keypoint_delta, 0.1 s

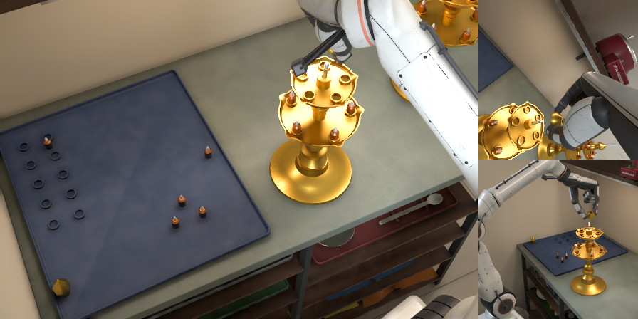R 152 798 792, 24 94 25, -44 -12 89, 17, tips 22 40 177, 21 92 178, 9 64 88, -14 61 79, -31 60 72. Base. Camera 1182, 0 82 57, 100 1 0

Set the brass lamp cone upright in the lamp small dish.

R481513494525484523537489497t502519495i503480495m500500500r500500500l501500500 B500500500
